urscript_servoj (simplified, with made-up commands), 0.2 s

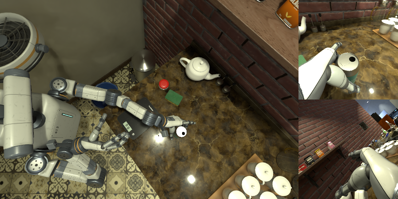R joints 64 13 -33 140 6 -88 117, 410 14 1141, 53 85 8, 80 -53 30, 96, tips 15 -12 123, 21 106 124, 4 106 125, -13 107 122, -28 104 102. L joints 72 1 -33 53 14 -70 78, 702 29 872, 38 -50 -78, -80 -60 0, 96, tips 17 0 126, 27 -143 97, 2 -98 127, -15 -98 124, -28 -104 102. Torso joints 374. Camera 551 -19 1697, -4 25 -97, 99 12 -1
right: servoj([1.1206, 0.2314, -0.5745, 2.4495, 0.0980, -1.5330, 2.0343])
right: rq_move(0)
right: set_thumb([0.015, -0.012, 0.123])
right: set_index([0.021, 0.106, 0.124])
right: set_middle([0.004, 0.106, 0.125])
right: set_ring([-0.013, 0.107, 0.122])
right: set_little([-0.028, 0.104, 0.102])
left: servoj([1.2637, 0.0126, -0.5735, 0.9290, 0.2522, -1.2197, 1.3568])
left: rq_move(0)
left: set_thumb([0.017, 0.000, 0.126])
left: set_index([0.027, -0.143, 0.097])
left: set_middle([0.002, -0.098, 0.127])
left: set_ring([-0.015, -0.098, 0.124])
left: set_little([-0.028, -0.104, 0.102])
set_torso([0.374])

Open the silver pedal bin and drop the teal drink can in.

left: rq_move(9)
left: set_thumb([0.018, -0.012, 0.128])
left: set_middle([0.002, -0.094, 0.128])
left: set_ring([-0.017, -0.091, 0.125])
